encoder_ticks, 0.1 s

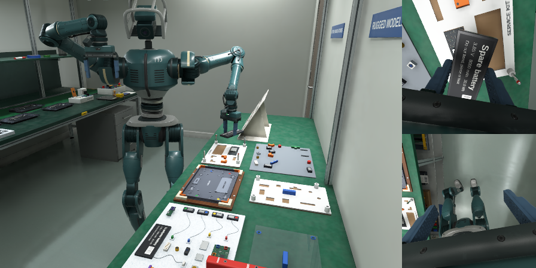R joints 130 37 -100 103 -56 97 -115, 389 -139 466, 0 0 -100, 0 -100 0, 110. L joints 66 126 -113 137 -114 52 -28, 117 446 121, 0 0 -100, -69 -72 -1, 55. Torso joints 486. Base. Camera 1611 267 616, -95 1 -32, 1 100 0
3526,2473,906,3218,1408,3153,737,110,2800,3484,764,3606,748,2634,1735,55,486,0,0,2048

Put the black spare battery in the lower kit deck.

3524,2472,905,3215,1407,3153,734,110,2800,3481,766,3607,748,2638,1737,45,486,33,-17,2099
